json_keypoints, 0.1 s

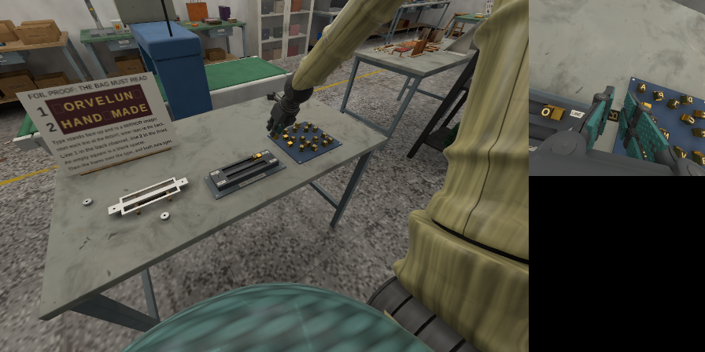R 756 -311 106, 49 10 -87, 22 -98 1, 19. Base. Camera 126 -29 541, 65 -25 -72, -36 -93 0
{"arm": {"points": [697.0, -323.0, 209.8, 751.3, -292.4, 105.5, 759.8, -330.5, 106.0]}, "base": [0.0, 0.0, 0.000]}

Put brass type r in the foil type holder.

{"arm": {"points": [691.8, -312.4, 208.5, 737.4, -272.7, 104.4, 748.0, -290.0, 104.4]}}
